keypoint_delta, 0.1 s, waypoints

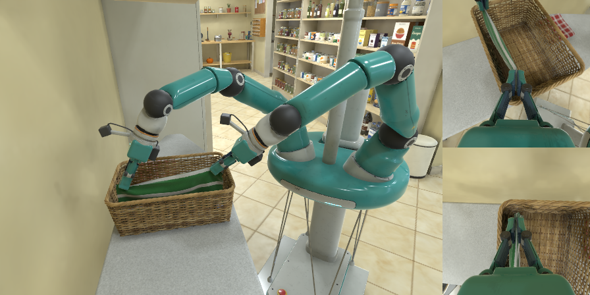R -268 386 596, -46 87 -17, -25 6 97, 3. L -22 368 634, -72 66 21, 27 -1 96, 2. Camera 1426, -1 43 90, 100 3 0

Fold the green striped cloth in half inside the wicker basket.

R496523510500500500499500509 L495520507505503502506504511
